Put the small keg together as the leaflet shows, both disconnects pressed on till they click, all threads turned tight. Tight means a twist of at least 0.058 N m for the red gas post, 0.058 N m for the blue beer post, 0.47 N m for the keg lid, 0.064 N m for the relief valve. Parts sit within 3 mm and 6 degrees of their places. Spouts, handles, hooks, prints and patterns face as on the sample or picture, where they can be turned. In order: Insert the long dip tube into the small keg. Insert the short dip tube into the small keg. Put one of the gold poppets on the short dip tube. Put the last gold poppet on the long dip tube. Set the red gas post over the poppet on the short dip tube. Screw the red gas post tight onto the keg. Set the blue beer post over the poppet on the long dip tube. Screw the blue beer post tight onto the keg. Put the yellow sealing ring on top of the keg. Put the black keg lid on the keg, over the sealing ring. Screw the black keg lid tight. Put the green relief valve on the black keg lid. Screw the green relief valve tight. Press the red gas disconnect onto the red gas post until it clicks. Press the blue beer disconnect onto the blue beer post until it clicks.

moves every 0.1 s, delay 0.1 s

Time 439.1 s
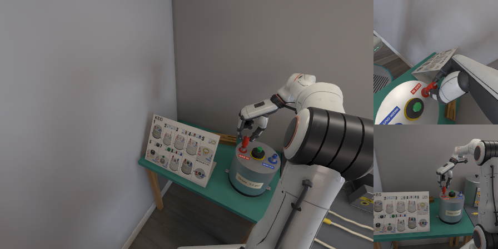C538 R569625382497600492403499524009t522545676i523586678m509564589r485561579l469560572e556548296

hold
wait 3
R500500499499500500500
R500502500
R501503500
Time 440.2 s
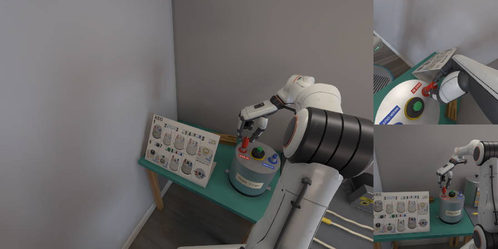C538 R570627383496599490403499524009t522545676i523586678m509564589r485561579l469560572e557549297

R500504499
R500503499
R500503499
R499504499
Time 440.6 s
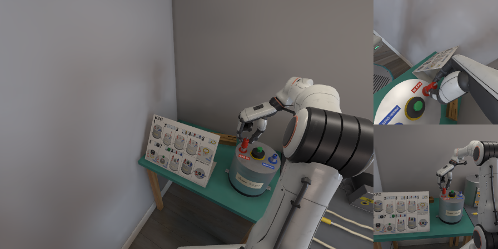C538 R570629383496599491403499524009t522545676i523586678m509564589r485561579l469560572e557549297

R499504498
R500503499
hold
R500499499
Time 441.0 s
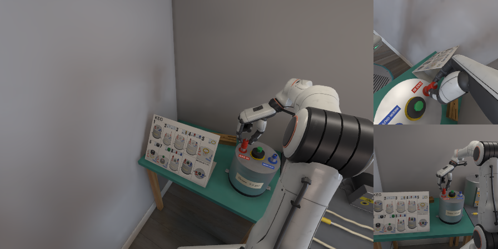C538 R570630383496599491403499524009t522545676i523586678m509564589r485561579l469560572e557549298

hold
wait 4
R500502499
R500505499
R500507499
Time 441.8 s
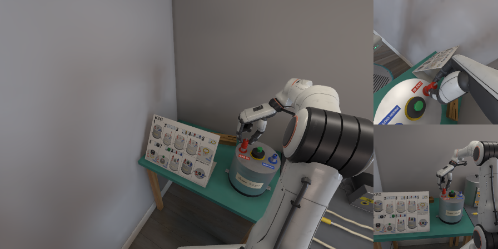C538 R570630383496600491403499524009t522545676i523586678m509564589r485561579l469560572e557549297

R500508498
R500508498
hold
hold
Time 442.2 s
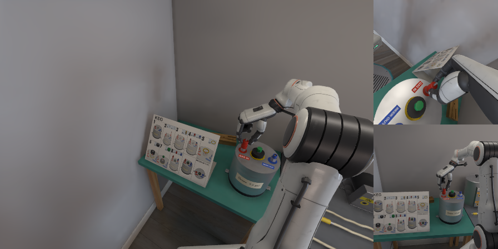C538 R570630383496600491403498524009t522545676i523586678m509564589r485561579l469560572e557549298

R500501499499502500500
R500496499499505500500
R500495499
hold
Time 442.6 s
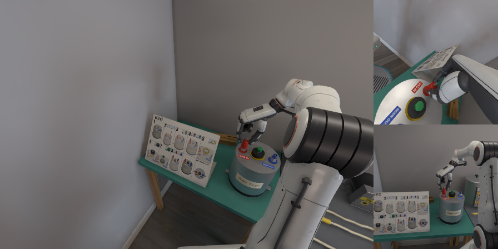C538 R570630383496599490404499527009t522545676i523586678m509564589r485561579l469560572e557549297

hold
R500499499
hold
hold
hold
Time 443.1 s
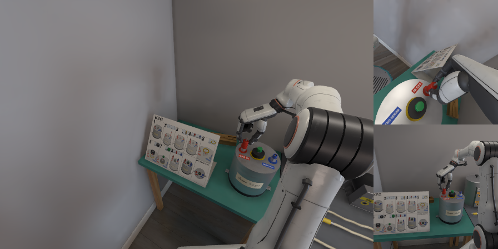C538 R570630383496599490404499528009t522545676i522586678m509564589r486561579l468560572e557548296

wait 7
Rr500500499
R500499499t502517495i502482494r501500500l499500500
Rt501507498i501493498
Rt500499500i500501500
Rt500499500i500501500
Rt500498500i500502500
Rt500498500i500502500
Rt500495500i499506500m500499502r499499501l501499501
Rt500491500i499511499m500497505r499499505l502496504
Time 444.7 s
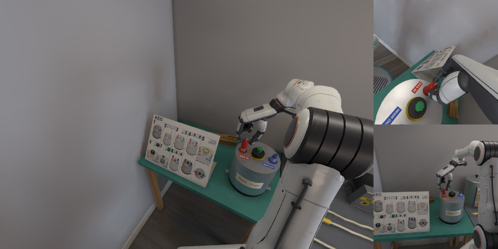C538 R570630383496599490404499528016t522541676i522590679m509564590r486561579l468560572e557548296

Rt500493500i499509499m500496508r499498505l501498504
Ri500505500m499499509r500498510l501498508
R499498499m499500509r500500506l501499506
R499485499m499502506r500500505l501500503
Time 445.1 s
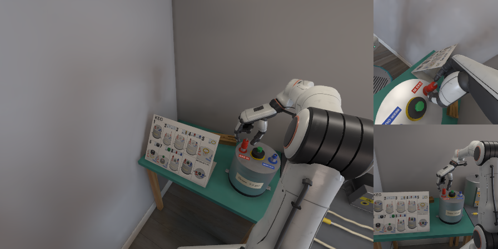C538 R570630383496599490404499528026t522534676i522600678m509561600r486558589l469556580e557548296

R499472500m500500503r500500503l501500502
R500474508501501500500m500501503l501500502
R500488519501502500500r500500502
R500509529501502500500r500499502l500500502
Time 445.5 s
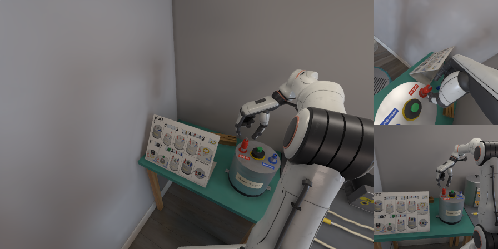C538 R570621387496600491405498530026t522534676i522600678m509562605r486558592l470556583e557549298

R499525535502501499500m500500501
R498533537502501499500
R497534537502502499500l501500501
R494535535503502499500
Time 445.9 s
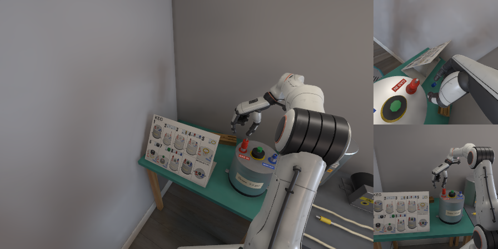C538 R569633403496600492405499532026t522534676i522600678m509562605r486557593l469556584e561558310

R489535533504502499500
R482535530504502499500
R478535527503502499500
R473535524503502499500
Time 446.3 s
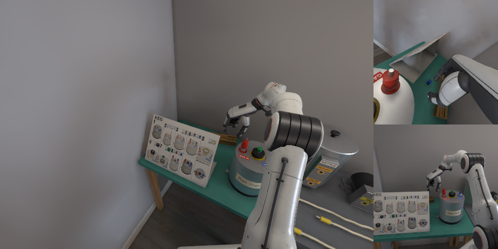C538 R562648417497600494406499534026t522534676i522600678m509562605r486557594l470556585e560566320

R469535520504502499500
R465534517504502499500
R465532515504502499500
R468531513503502499500
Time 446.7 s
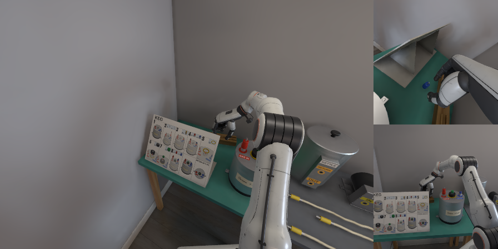C538 R549663425498600497407500537026t522534676i522600678m509562605r486557594l470556585e556569325

R472530512503501499500
R482526507503501499500
R491523502
R498512500
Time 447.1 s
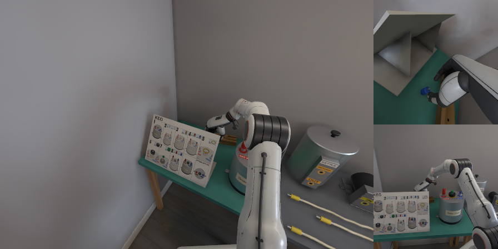C538 R541675429500600499408500538026t522534676i522600678m509562605r486557594l470556585e553572328

R500504499
hold
hold
R500500499
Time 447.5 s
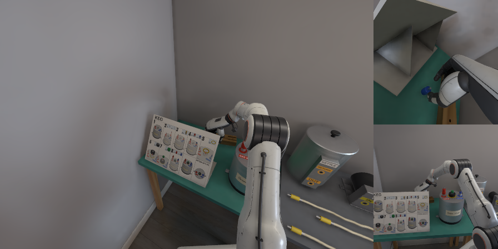C538 R540676429500600500408500538026t522534676i522600678m509562605r486557594l470556585e553572329

hold
hold
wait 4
R500508499
R500517499
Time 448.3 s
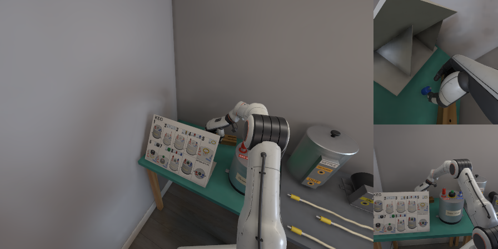C538 R540677429500600500408500538026t522534676i522600678m509562605r486557594l470556585e553573329

R500522499
R500520500501500500500
R500518499
R500513499
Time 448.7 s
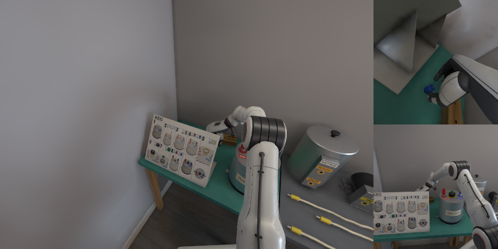C538 R540686429500600500408500538026t522534676i522600678m509562605r486557594l470556585e553577331

R500506499
hold
hold
hold
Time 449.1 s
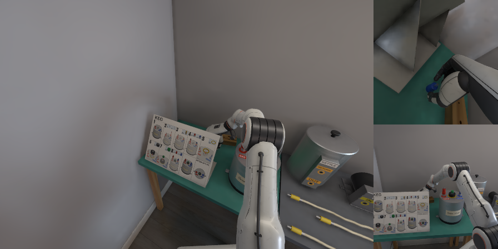C538 R540689429500600501408499539026t522534676i522600678m509562605r486557594l470556585e553577332

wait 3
Rt500504500i500494500
hold
Rt499504500i499494499
Rt500503500i500494499
Rt500503500i500495500
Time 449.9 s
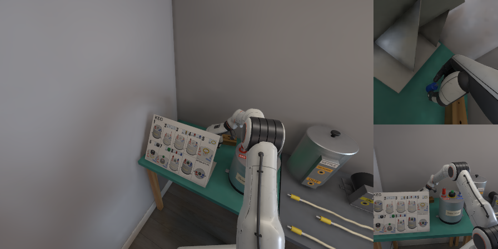C538 R540689429500600501408499539020t522538676i522594678m509562605r486557594l470556585e553577332

Rt500503500
Rt500504500i500496500
Rt500504500i500495500
Rt500504500i500495500
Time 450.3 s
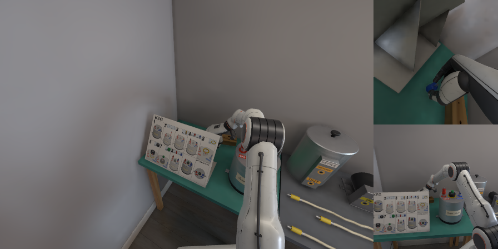C538 R540689429500600501408499539014t522541676i522589678m509562605r486557594l470556585e553577332

Rt499500500i500499500
Rt500508498i501492497m500500498r500500498l500500498
Rt501516495i502484494m500499495r500500496l500500496
Rt502523493i503479492r500500496l501500496
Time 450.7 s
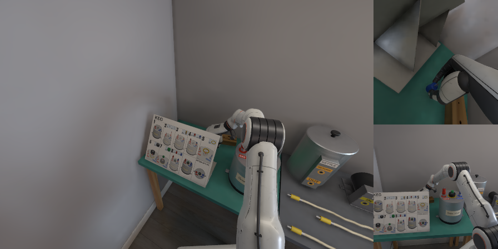C538 R540689429500600501408499539010t521543676i522586678m509562604r486557592l470556583e553577332

Ri503481493m500500495r500500496l501501496
Ri503480493m500500495r500500496l501501496
Rr500501496
Rm500500496r500501496l500501497
